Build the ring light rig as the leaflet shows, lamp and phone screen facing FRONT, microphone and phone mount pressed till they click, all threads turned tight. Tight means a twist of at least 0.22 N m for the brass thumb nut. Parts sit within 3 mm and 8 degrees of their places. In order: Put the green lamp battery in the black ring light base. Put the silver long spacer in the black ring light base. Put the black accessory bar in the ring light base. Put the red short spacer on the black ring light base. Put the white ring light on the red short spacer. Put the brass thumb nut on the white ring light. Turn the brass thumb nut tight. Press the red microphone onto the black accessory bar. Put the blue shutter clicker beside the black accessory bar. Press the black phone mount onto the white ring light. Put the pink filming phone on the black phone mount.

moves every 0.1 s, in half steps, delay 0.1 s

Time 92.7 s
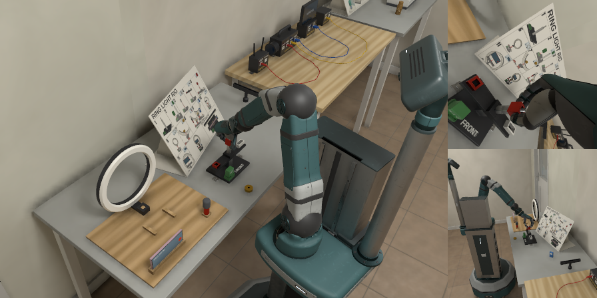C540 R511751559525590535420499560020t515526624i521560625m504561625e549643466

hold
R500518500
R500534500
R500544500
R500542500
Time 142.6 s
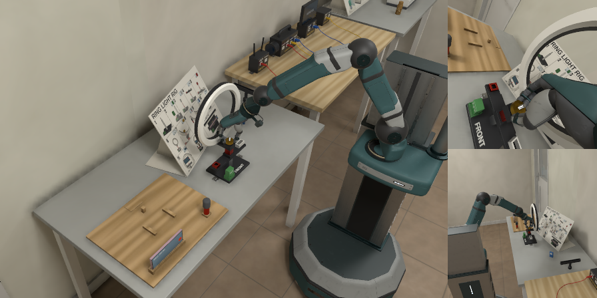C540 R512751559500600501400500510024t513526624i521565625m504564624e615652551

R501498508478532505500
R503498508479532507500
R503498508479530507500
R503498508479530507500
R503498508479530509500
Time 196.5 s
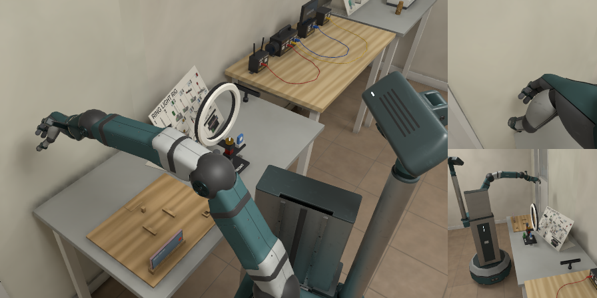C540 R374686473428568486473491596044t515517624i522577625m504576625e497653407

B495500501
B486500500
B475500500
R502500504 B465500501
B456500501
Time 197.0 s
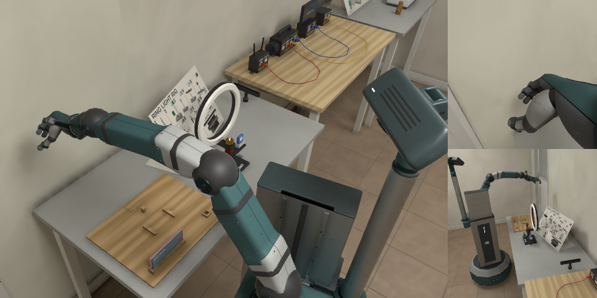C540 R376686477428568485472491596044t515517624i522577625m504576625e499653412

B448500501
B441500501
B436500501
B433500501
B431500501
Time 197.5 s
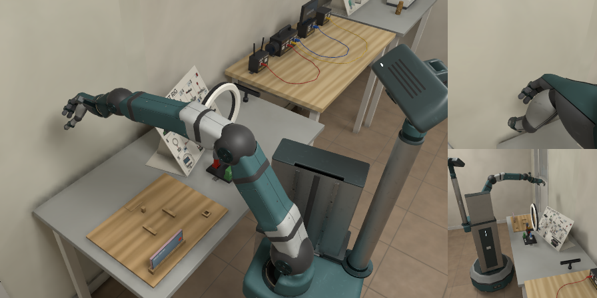C540 R389686505428568485472491596044t515517624i522577625m504576625e514653444

B430500501
B432500501
B434500500
B439500500
B446500500
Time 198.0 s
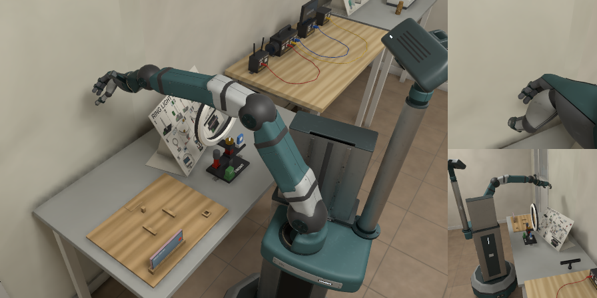C540 R403686535428568485472491595044t515517624i522577625m504576625e527653470

B454500500
B462500500
B471500500
B481500500
B491500500
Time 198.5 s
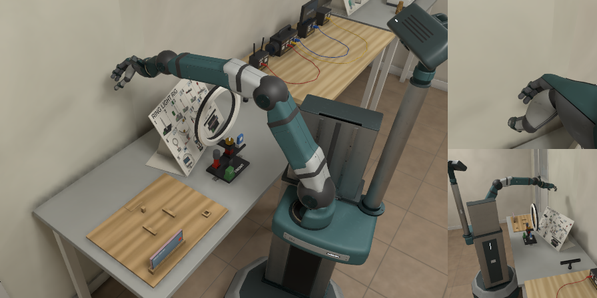C540 R413686556428568485472491595044t515517624i522577625m504576625e536653491

B498500495
B501500485
B501500472
R502500504 B500500461
B500500452
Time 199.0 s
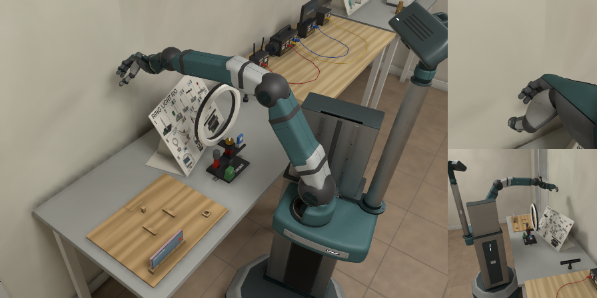C540 R416686564427568488475491596044t515517624i522577625m504576625e538653495

B500500444
R500500500 B500500436
R502500502 B500500429
R502500502500500500500 B500500425
B500500421
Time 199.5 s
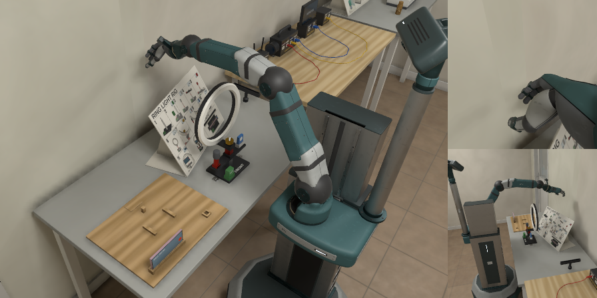C540 R438686598426568504496491600044t515517624i522577625m504576625e541653505

B500500419
B500500419
B500500420
B500500423
B501500427
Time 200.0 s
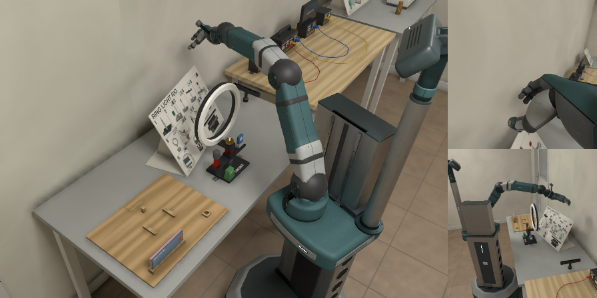C540 R483686639431568527528491595044t515517624i522577625m504576625e552653518

B501500434
B500500441
B500500450
B500500460
R499500498 B500500470
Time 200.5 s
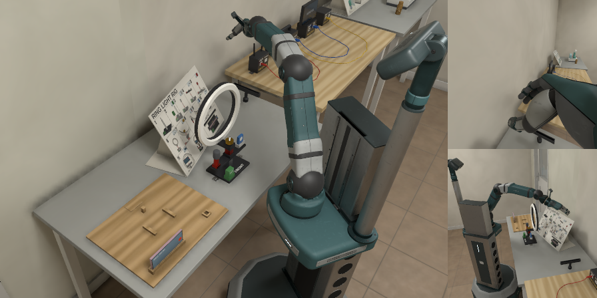C540 R517686656438568540547491588044t515517624i522577625m504576625e559653523

R499500499 B500500481
R500500500
R497500500
hold
hold
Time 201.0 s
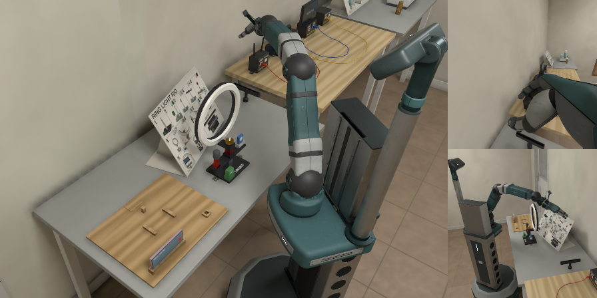C540 R527686660441568544553491585044t515517624i522577625m504576625e561653524

hold
R503522506t500503500i499499500
R510548513500502500500t500507500i499496500m500499501
R514574520t500502500i500499500m500500501
R515586524501504501500t500506500i500496500m500498500
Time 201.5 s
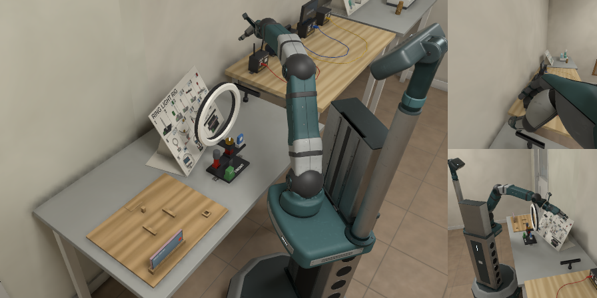C540 R528692662441568544553491584039t515521624i521574625m504575625e561655527

R516596526t500501500i500499500m500499500
R519598526501504501500t500506499i500495499m500497499
R523596527501504501500t500498500i500499500m500498500
R523596527500504500500
R522598526500504500500i500502501
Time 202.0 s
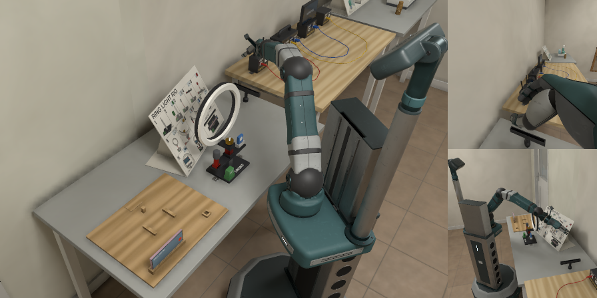C540 R533718669442567547556491582033t515524624i521571625m504573625e561663537

R521598525503504500500
R522596526503504500500
R522596526
R522594526500504500500
R522588523501504501500
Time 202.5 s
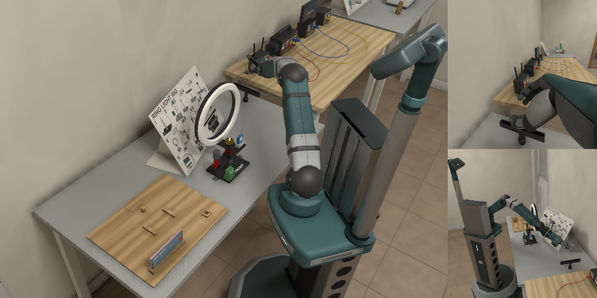C540 R538741675444567549558490581036t515522624i521573626m504572625e562673546

R517570517
R512550510
R508524506
R506510503500500500500
hold
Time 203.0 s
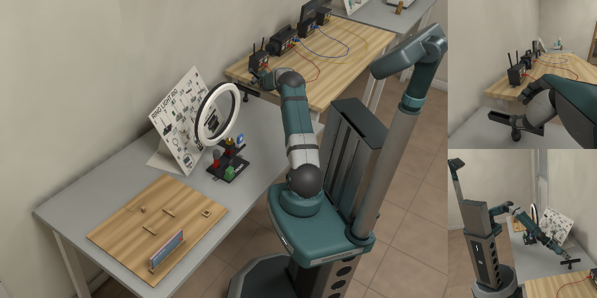C540 R541757680444566550560490579036t515522624i521573626m504572625e562684553

hold
R500500500
hold
R500502500
R494516503501500501500
R488530508
R486538511500500503500
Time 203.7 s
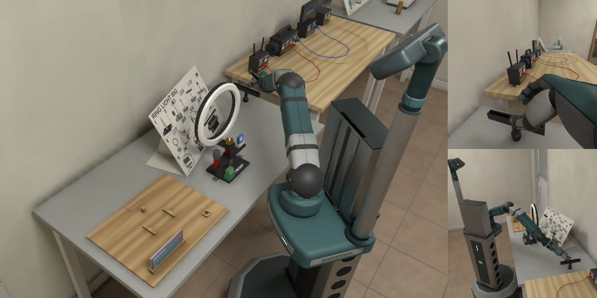C540 R541760680444566551560490579036t515522624i521573626m504572625e562685554

R487536510
R490532507501500501500
R493530507
R493524507
R494520506500500500500
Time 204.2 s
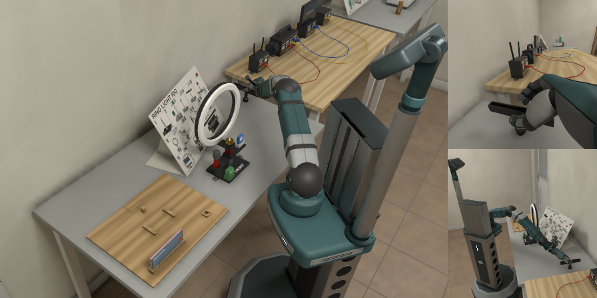C540 R538769683443565550560491580036t515522624i521573626m504572625e561693557

R496512504
R499508501
hold
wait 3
Rt500504500i500494499m500495500
hold
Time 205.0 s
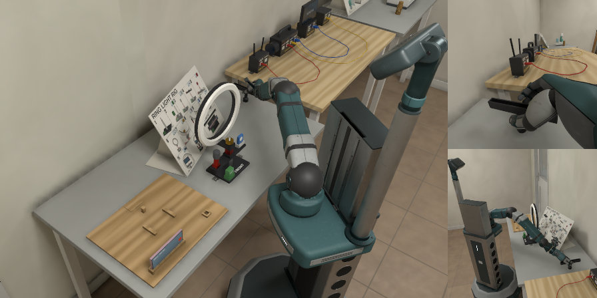C540 R537771683443565550560491580036t515522624i521573626m504572625e560696558

Rt500504500i500494500m500495500
Rt500503500i500496500m500495500
Rt500503500i500496500m500495500
Rt500503500i500495500m500495500
Rt500504500m500495500
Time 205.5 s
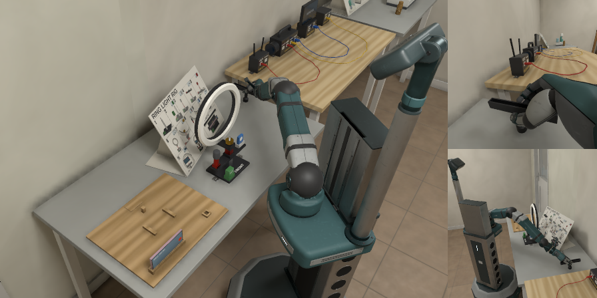C540 R537771683443565550560491580023t515527624i521565625m504564625e560696558

Ri500496500m500495500
Rt500504500i500495500m500495500
Rt499504500i500495500m500495500
Rt499500500i500499500m500499500
Rt500509497i500495498m500498498
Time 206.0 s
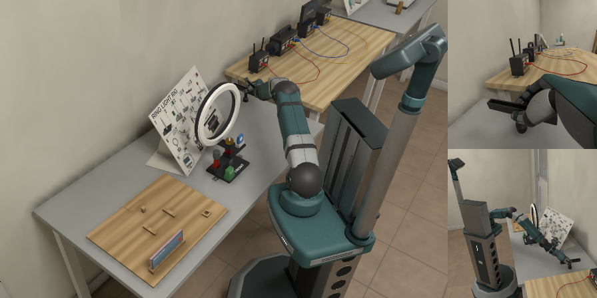C540 R537771683443565550560491580013t515530625i521558626m504558626e560696558

Rt502518494i499490496m500495497
Rt502524491i499486494m500492496
R500496500t502522492
R497474497t502522492i499485494m501491496
R493450493500498500500
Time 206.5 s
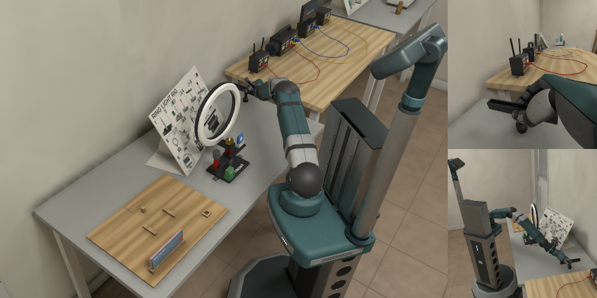C540 R537771683443565550560491580010t515532624i521558625m503558625e560696558

R478430474501496499500
R463422455500494500500
R456418442500492500500
R453418439500492500500
R453420439500492500500
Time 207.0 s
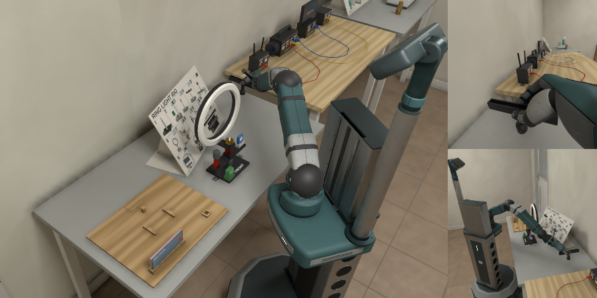C540 R531754675441564549557490582010t515532624i520558625m504557625e559680550

R454418437499492499500
R455418435497492500500
R456418437497492500500
R458418435500492500500
R459416434500492500500
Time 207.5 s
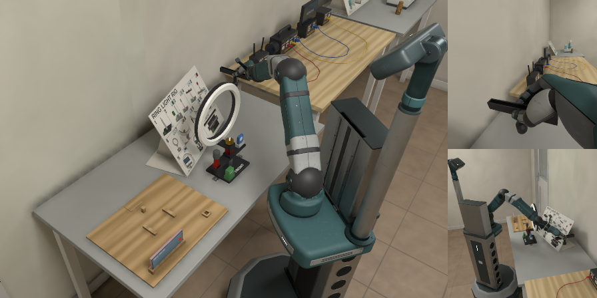C540 R519730657437564544550490586010t515532624i520558625m504557625e557658531

R461416433499492499500
R462416434499490499500
R458420432500490500500
R455426430500490500500
R444438426497488500500
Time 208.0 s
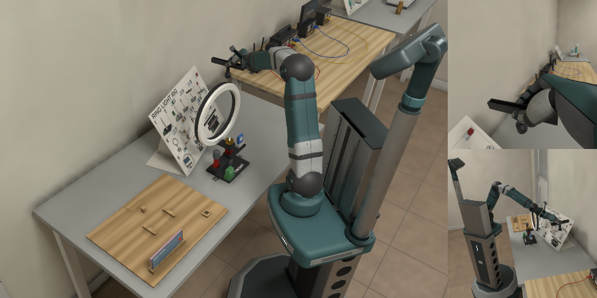C540 R511710641435564540544490589010t515532624i520558625m504557625e558648516

R434450425497486500500
R424468426500482500500
R418482426500482500500
R416492426500480500500m500493497
R416498423500480500500
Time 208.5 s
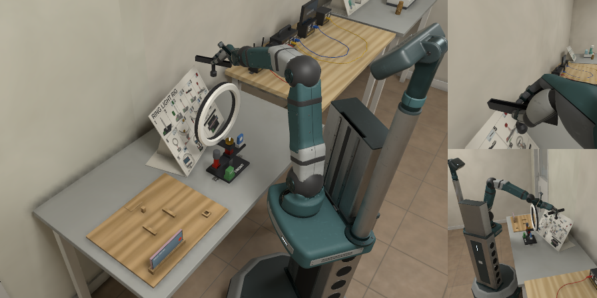C540 R494699621430565530532490594010t515532624i520558625m504557625e559643501

R419500420500480500500
R421502417499480501500
R426500413499480501500
R429500411500480500500
R432500408500480500500
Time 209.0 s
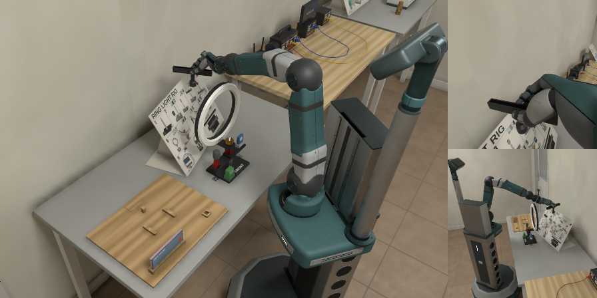C540 R472699597425564516513490599010t515532624i520558625m504557625e559640492

R434500405499478499500
R439498404499478499500
R444500401500480500500
R447500398499480501500
R449500397499478501500
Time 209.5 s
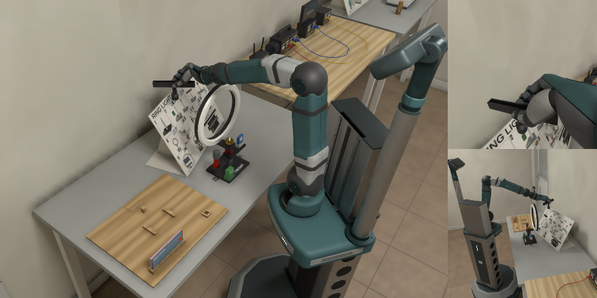C540 R459699575424565503496490599010t515532624i520558625m504557625e561639486

R453504396500478500500
R452508397500478500500
R444516404500478500500
R433530412499478499500
R424542423499480499500
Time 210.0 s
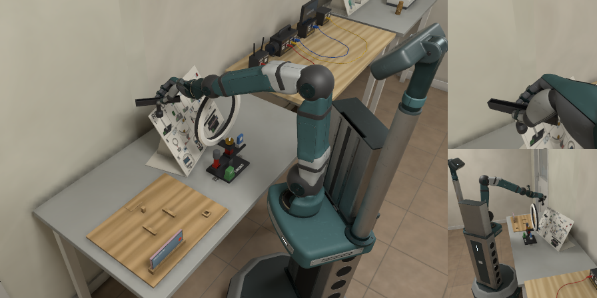C540 R447701549425565489477490597010t515532624i520558625m504557625e563639482

R418548434499482501500
R417554441499482501500
R418554443500484500500
R419554441500484500500
R425550442499486501500
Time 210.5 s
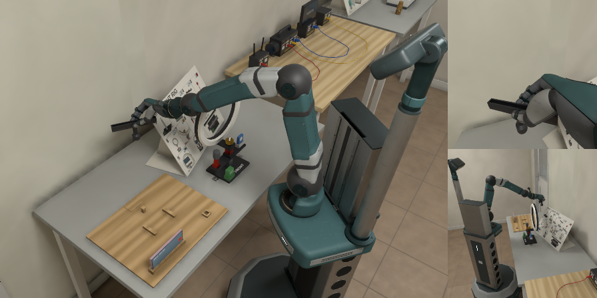C540 R424715530429565475460491591010t515532624i520558625m504557625e544643488

R440542452499488501500
R457530464501492501500
R476516481501494501500
R490506493
hold
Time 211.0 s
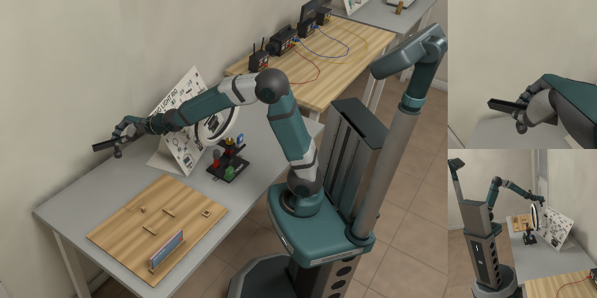C540 R413723520431565469452490587010t515532624i520558625m504557625e535646489

hold
R500500497
B500500507
R500500500 B500500521
R500500500 B500500538
R500500497 B500500551
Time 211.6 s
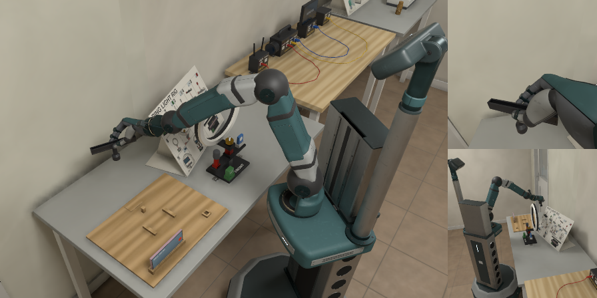C540 R412723516431565467450490586010t515532624i520558625m504557625e535646488

B500500562
B500500569
B500500573
R499500498 B500500573
B500500569
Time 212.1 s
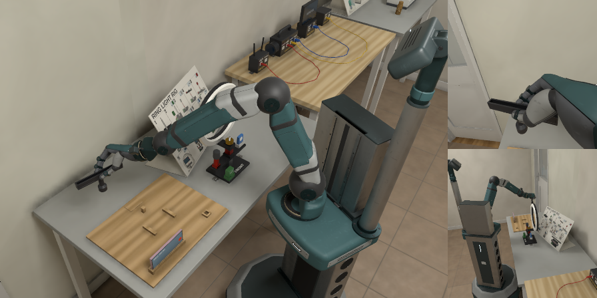C540 R409723475441565453432491572010t515532624i520558625m504557625e535646477

B500500562
R501498502 B500500552
Rt501522492 B500500538
R501500502 B500500523
B499500509
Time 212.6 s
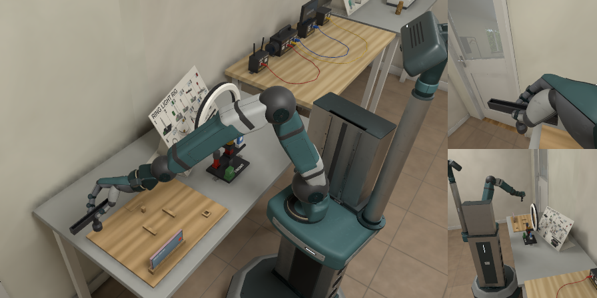C540 R414723439452565441418490557010t515532624i520558625m504557625e537646466

R499500502 B496500501
B490500498
B483500498
B476500499
B471500499
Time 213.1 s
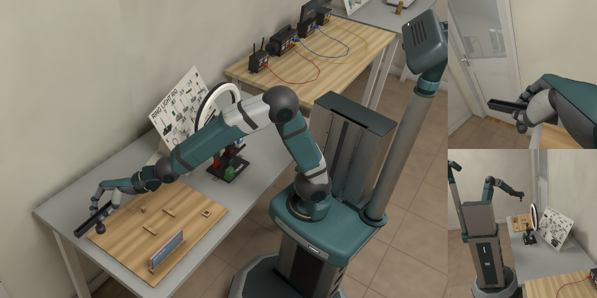C540 R417723439453565441417490555010t515532624i520558625m504557625e540646469

B465500499
B459500498
B453500498
B448500498
B443500498
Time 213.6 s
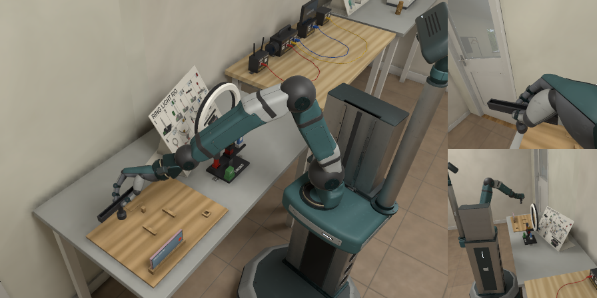C540 R431723454452565441418490556010t515532624i520558625m504557625e554646482

B439500498
B436500497
B433500497
B430500497
B427500497
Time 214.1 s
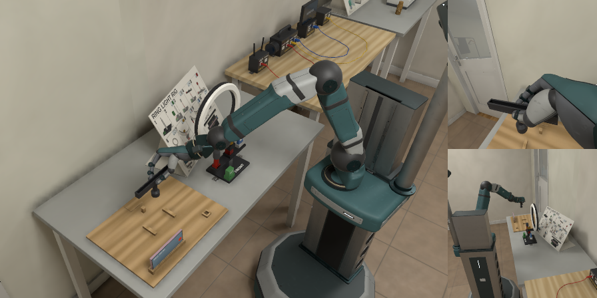C540 R454723478452565441418490557010t515532624i520558625m504557625e578646505

B426500497
B426500497
B425500497
B425500497
B426500497
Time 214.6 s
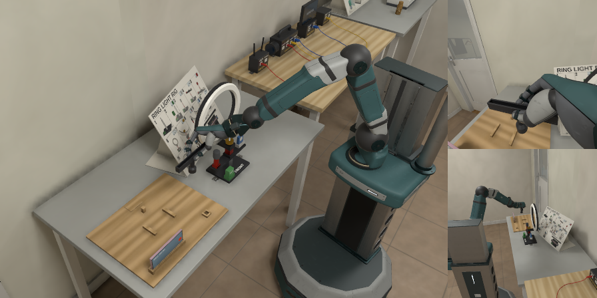C540 R483723506451565442419490557010t515532624i520558625m504557625e606646533

B428500497
B429500497
B431500498
B434500498
B438500498
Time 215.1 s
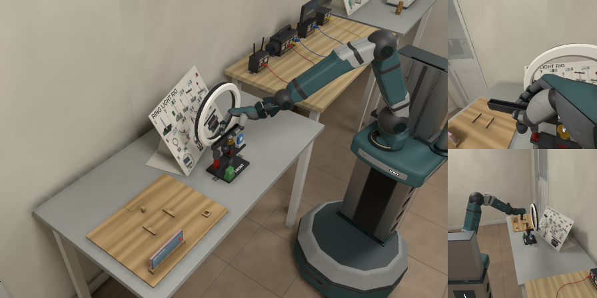C540 R513723537451565442419490558010t515532624i520558625m504557625e639646564

B442500497
B447500498
B452500498
B457500498
B462500498
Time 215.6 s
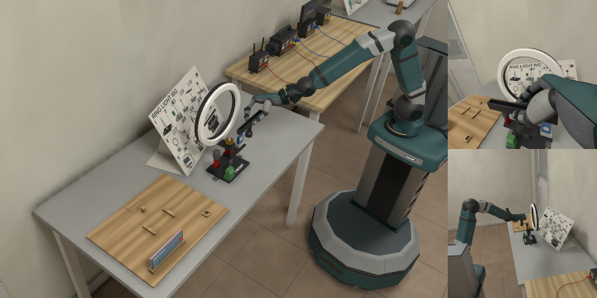C540 R532723556450565442420490559010t515532624i520558625m504557625e656646580

B468500499
B475500499
B481500500
B487500500
B493500500
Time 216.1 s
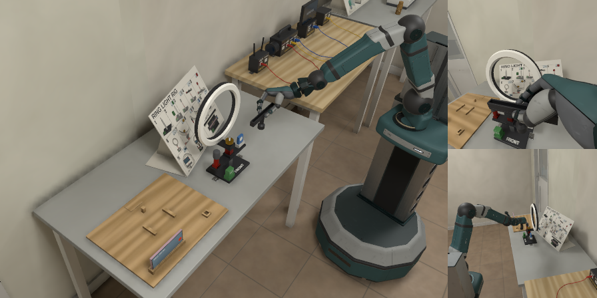C540 R544723567450565443420490559010t515532624i520558625m504557625e668646591

hold
hold
hold
hold
R479502488 B500500500
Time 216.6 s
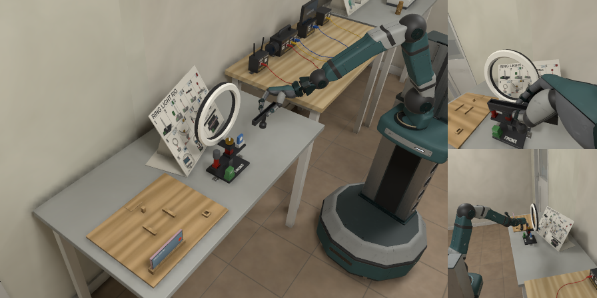C540 R545723568450565443420490559010t515532624i520558625m504557625e669646592

R456506475499498498500
R434512461499496498500
R423512452497496499500
R416512452497496499500
R417512461
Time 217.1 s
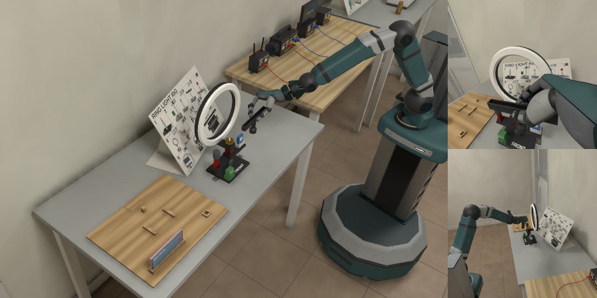C540 R533725561453565441418492557010t515532624i520558625m504557625e658653589

R429508484
R441504507498502501500
R455502522498504501500
R466502524499504503500
R480502517
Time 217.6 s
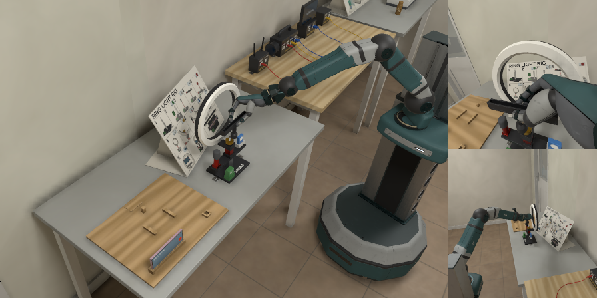C540 R515727557453565440418494557010t515532624i520558625m504557625e645664587

R493500511500502500500
hold
hold
hold
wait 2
R500506500
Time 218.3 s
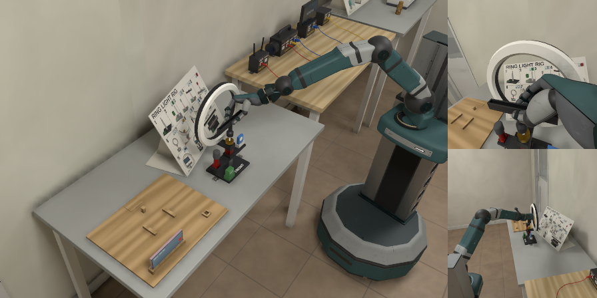C540 R513728560452565441419493558010t515532624i520558625m504557625e644665587

R500512500497502499500
R498514501
R500512500
R500506500
R500502500
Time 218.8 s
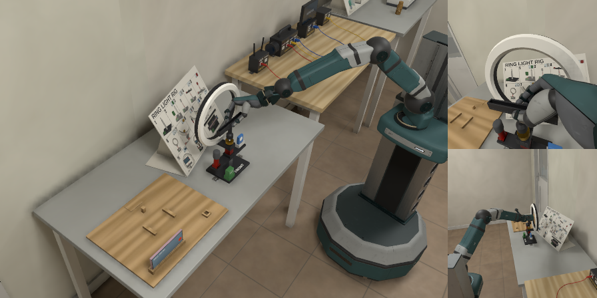C540 R513731560452564440419495559010t515532624i520558625m504557625e643666587

R500500500
hold
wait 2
R500504500
R500508500
R500510500
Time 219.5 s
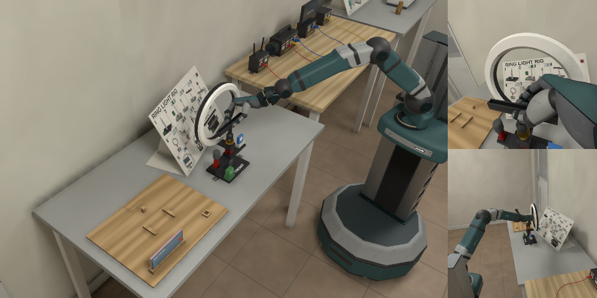C540 R513731560452564440419494559010t515532624i520558625m504557625e642666587

R500508500
R502508499
R502510499499500498500
hold
hold
